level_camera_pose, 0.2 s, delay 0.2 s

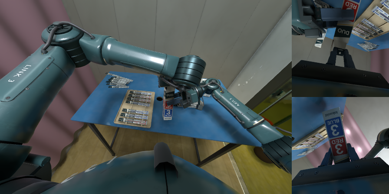R 110 349 332, -94 32 -15, 2 -37 -93, 42. L 101 257 358, 1 67 75, -100 7 -4, 22. Base. Camera 473, 0 70 72, 100 0 0
R527587333406532485502463407042 L525564340501567575400507496022 B500500500

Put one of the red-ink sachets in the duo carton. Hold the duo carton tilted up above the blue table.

R527587333406532485502463407039 L526568342499573569400501498020
